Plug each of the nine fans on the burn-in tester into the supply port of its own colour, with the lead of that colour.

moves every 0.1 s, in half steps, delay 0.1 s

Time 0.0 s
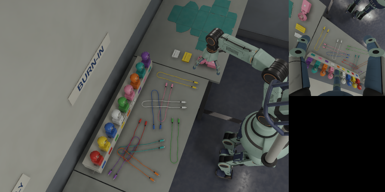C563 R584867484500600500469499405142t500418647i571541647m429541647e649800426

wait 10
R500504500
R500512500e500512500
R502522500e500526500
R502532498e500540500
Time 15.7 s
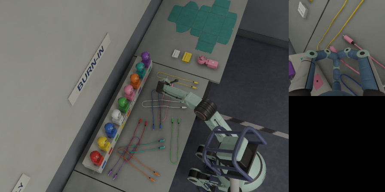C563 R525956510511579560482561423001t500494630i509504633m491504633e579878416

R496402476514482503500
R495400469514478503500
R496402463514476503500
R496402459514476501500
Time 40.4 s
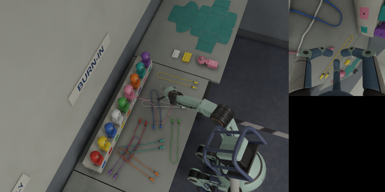C563 R527954491483575564524440576023t500480633i517510633m483509632e595865400

R509512509492530521500
R511512509492530521500
R511512509494530521500
R509512511494530521500
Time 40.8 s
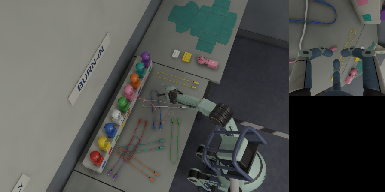C563 R529957493486576564550450571023t500480633i517510633m483509632e594865402

R509514509492530521500
R509514509492530521500
R507516509492528519500
R507518509492528519500
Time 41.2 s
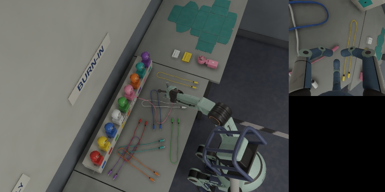C563 R531960495488578562571464560023t500480633i517510633m483509632e592866404

R509528509493524513500
R509536509493518507500
R505528507496510504500
hold
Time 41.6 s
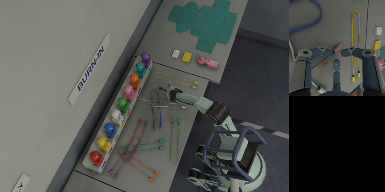C563 R533966497491580560580470553023t500480633i517510633m483509632e590869407

hold
hold
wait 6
R502504502
R504508504500496500500
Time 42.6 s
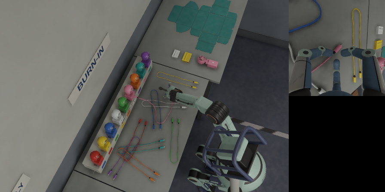C563 R533966497490580560580470553023t500480633i517510633m483509632e590869407

R504510504500494498500
R504510504500494498500
R503510506500496500500
R503508506500496500500
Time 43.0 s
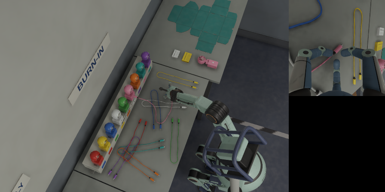C563 R533968498489580559577469556023t500480633i517510633m483509632e590869408

R503508506500494500500
R501508506
R499508506
R497508506
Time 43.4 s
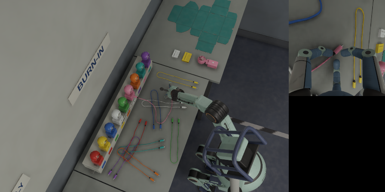C563 R534970499487580559576470558023t500480633i517510633m483509632e589870409

R498510504
R500508502
R500500500
hold
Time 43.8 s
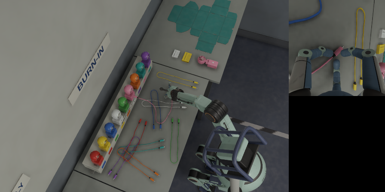C563 R533971500487580559576470558023t500481632i517510633m483509632e589870410

hold
hold
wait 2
R498498500
R498498498t500505500i495497499m504498500
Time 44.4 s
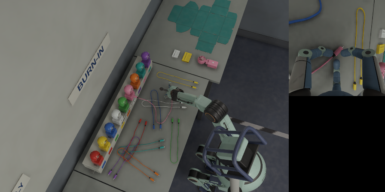C563 R533971500487580559576470558023t500481633i517510633m483509632e589870410

R498502498i495497500
R498508500m504498500
Rt500504500i496497500m504498500
R500504500t500504500i495497499m504498500
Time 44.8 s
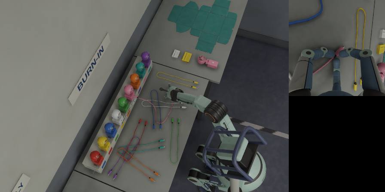C563 R533971499487580559576470558012t500486632i512507633m487507632e588870410

Rm504498500
Rt500504500i495498500m504498500
Rt500499500i500501500m504498500
Rt500500499i499500500m501500500
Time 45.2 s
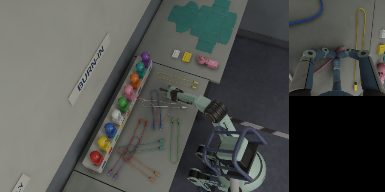C563 R533971499487580559576470558006t500489633i509505633m490506633e588870410

R502502502t500504497i495497497m505497496
R500498502i495497497
R500494500
R500490500m505497495
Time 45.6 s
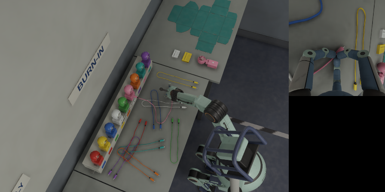C563 R533971499487580559576470558002t500490632i506503630m491506633e589870410

R500484500t500505497i497498499m506495495
R500480500t500505497i496498498m507495495
R500474500t500506496i495497497m507495494
R500472500t500507496m508494494
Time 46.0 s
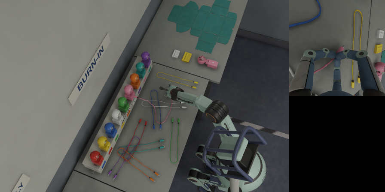C563 R533967499487580559576470558002t500490632i505503630m492506633e590869408

R500476500i494497496m509494493
R500484500
R500492500
hold
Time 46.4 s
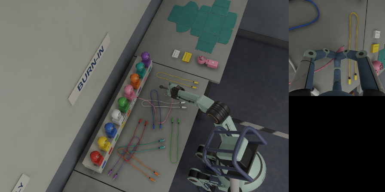C563 R533963499487580559576470558001t500490633i505503630m492506633e591868407

hold
hold
R498490502498494500500
R496478504496488500500
R491474505494484499500
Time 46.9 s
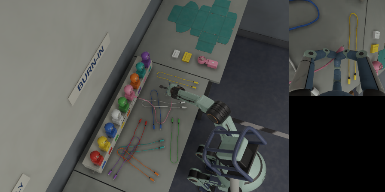C563 R532961500485580557573470561001t500491633i505503630m492506633e592867407

R485478507494480497500
R481484508494478497500
R479488510496478500500
R479492512496476502500
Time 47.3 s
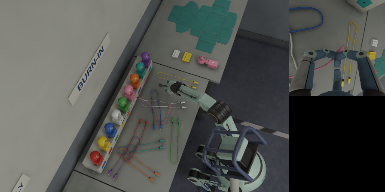C563 R529957501478583552564472572001t500491633i505503630m492506633e593868408

R477494512496474502500
R477496512498474502500
R475498511500474504500
R473500513499472506500
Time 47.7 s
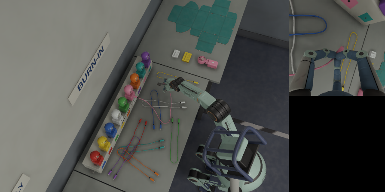C563 R524956503468583545550474583001t500491633i505503630m492506633e592869411

R475502513501472506500
R473504513503472506500
R471504513503472506500
R470506515505474509500
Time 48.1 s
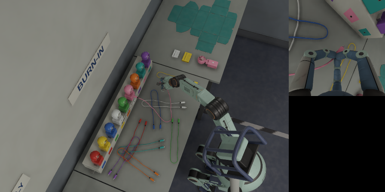C563 R517956506456581538533475591001t500491633i505503630m492506633e590872416

R468508515507474509500
R468510515509474509500
R466512515511474511500
R464516516513476511500
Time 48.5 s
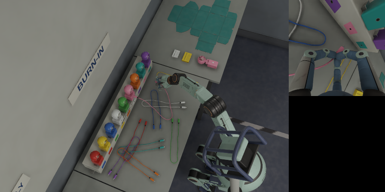C563 R509958510443575532515471594001t500491633i505503630m492506633e588876422

R462520518513476511500
R462524516511480509500t500507495
R466524515507486507500i494496496m510493492
R479516508504492504500m509493493
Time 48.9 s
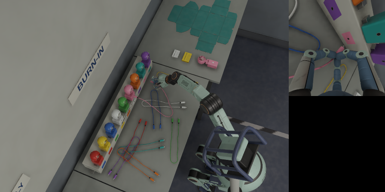C563 R501963513434569529504464593001t500491633i505503630m492506633e585883428

R492506503502498502500
hold
hold
hold
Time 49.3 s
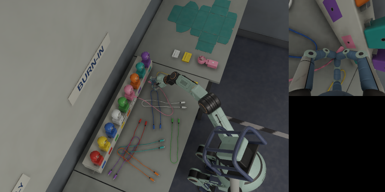C563 R500964514433568529503463593001t500490633i505503630m492506633e584883429

hold
hold
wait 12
R496498504
R489494507
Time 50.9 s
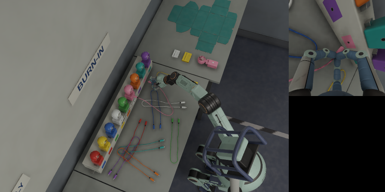C563 R499963514433568529503463593001t500490633i505503630m492506633e584884429

R485492509
R485494509
R489500509
R491504509
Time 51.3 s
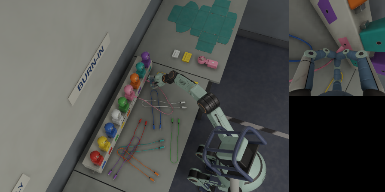C563 R496963516433568529503463593001t500490633i505503630m492506633e583886430

R493506509
R495506508
R493502505
R492498503
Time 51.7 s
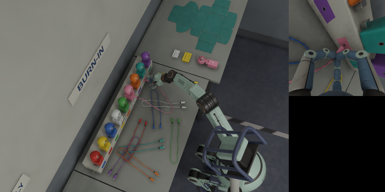C563 R495964517433568529503463593001t500490633i505503630m492506633e582888432

R492498501
R490498503t500508495m510493492
R487498505t500509494i493496495m511492491
R485500505t500510493i492495493m513492489
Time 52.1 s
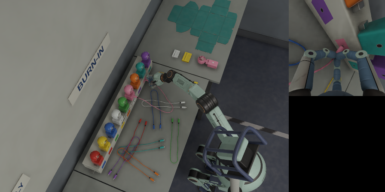C563 R494963518433568529503463593001t500490633i504503630m491506633e581888432

R483502504i491495493
R483502504
R485502505
R492500503
